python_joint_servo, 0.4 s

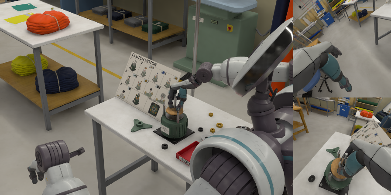R joints 98 67 -86 92 82 -39 33, 795 -389 924, -2 34 -94, 100 0 -2, 14, tips 22 32 153, 24 76 155, 9 56 78. L joints 39 39 11 120 41 -99 11, 634 436 1001, 0 0 -100, -100 0 0, 119, tips 21 13 152, 30 -130 154, 6 -130 154. Torso joints 469. Base. Camera -319 856 1924, 63 -60 -49, -69 -73 0
right.servo_j([1.708, 1.165, -1.498, 1.601, 1.439, -0.683, 0.570])
right.gripper.move(0.014)
right.move_thumb(0.022, 0.032, 0.153)
right.move_index(0.024, 0.076, 0.155)
right.move_middle(0.009, 0.056, 0.078)
left.servo_j([0.688, 0.681, 0.197, 2.103, 0.712, -1.723, 0.192])
left.gripper.move(0.119)
left.move_thumb(0.021, 0.013, 0.152)
left.move_index(0.030, -0.130, 0.154)
left.move_middle(0.006, -0.130, 0.154)
torso.move(0.469)
base.move(0.000, 0.000, 0.000)

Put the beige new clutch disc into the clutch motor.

right.servo_j([1.674, 1.150, -1.512, 1.576, 1.427, -0.636, 0.565])
right.gripper.move(0.000)
right.move_thumb(0.024, 0.050, 0.149)
right.move_index(0.026, 0.060, 0.150)
right.move_middle(0.009, 0.055, 0.079)
left.servo_j([0.691, 0.681, 0.195, 2.101, 0.712, -1.723, 0.192])
